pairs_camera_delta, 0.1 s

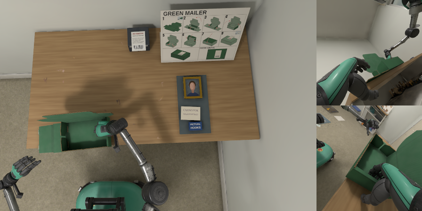R -268 146 1100, 4 17 98, -100 8 3, 57, tips 15 10 124, 21 82 125, 4 84 125, -12 83 121, -27 85 109. L -648 301 1096, 74 -55 37, -27 26 93, 73, tips 15 -6 124, 21 -93 126, 4 -94 125, -12 -94 121, -28 -94 107. Base. Camera 1928, 0 -18 -98

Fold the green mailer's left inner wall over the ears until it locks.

R: position x=+1 y=+4 z=+16 rotation rx=-0.2 ry=+2.0 rz=-0.5 grip=+7 thumb thumb_x=+0 thumb_y=+0 thumb_z=+0 index index_x=+2 index_y=+12 index_z=+0 middle middle_x=-1 middle_y=+2 middle_z=+2 ring ring_x=+0 ring_y=+0 ring_z=+0 little little_x=+0 little_y=+0 little_z=+0 | L: position x=+7 y=-3 z=+39 rotation rx=+4.0 ry=+1.8 rz=-1.3 grip=-17 thumb thumb_x=+0 thumb_y=-6 thumb_z=+0 index index_x=+0 index_y=+11 index_z=+0 middle middle_x=+0 middle_y=+12 middle_z=+0 ring ring_x=+0 ring_y=+13 ring_z=+0 little little_x=+0 little_y=+8 little_z=+2 | base forward=+0 left=+0 turn_left=+0.0
